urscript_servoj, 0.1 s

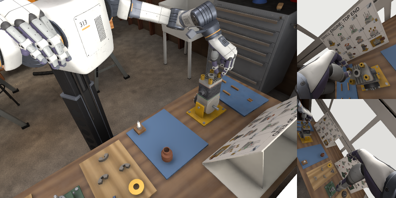R joints 51 117 2 129 -59 86 -145, 293 -345 494, 0 0 -100, 100 0 0, 96, tips 15 -12 123, 21 106 124, 4 106 125, -13 107 122, -28 104 102. L joints 65 29 -56 98 48 -83 35, 618 86 220, -1 1 -100, -94 34 1, 2, tips 15 -34 124, 16 -57 126, 7 -43 71, -10 -40 63, -21 -39 57. Torso joints 802. Base. Camera 659 -577 668, -37 65 -67, 91 41 -10
servoj([0.8896, 2.0403, 0.0274, 2.2508, -1.0381, 1.5000, -2.5322]) # right
rq_move(0) # right
set_thumb([0.015, -0.012, 0.123]) # right
set_index([0.021, 0.106, 0.124]) # right
set_middle([0.004, 0.106, 0.125]) # right
set_ring([-0.013, 0.107, 0.122]) # right
set_little([-0.028, 0.104, 0.102]) # right
servoj([1.1286, 0.5139, -0.9790, 1.7079, 0.8313, -1.4422, 0.6057]) # left
rq_move(251) # left
set_thumb([0.015, -0.034, 0.124]) # left
set_index([0.016, -0.057, 0.126]) # left
set_middle([0.007, -0.043, 0.071]) # left
set_ring([-0.010, -0.040, 0.063]) # left
set_little([-0.021, -0.039, 0.057]) # left
set_torso([0.802])
set_base([0.000, 0.000, 0.0000])

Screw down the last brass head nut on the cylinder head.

servoj([0.8912, 2.0392, 0.0249, 2.2500, -1.0392, 1.5007, -2.5334]) # right
servoj([1.1357, 0.5433, -0.9421, 1.5866, 1.1689, -1.3011, 0.0164]) # left
rq_move(255) # left
set_thumb([0.016, -0.048, 0.119]) # left
set_index([0.019, -0.042, 0.120]) # left
set_middle([0.007, -0.043, 0.068]) # left
set_ring([-0.010, -0.040, 0.060]) # left
set_little([-0.020, -0.039, 0.056]) # left
set_base([0.000, 0.000, -0.0004])
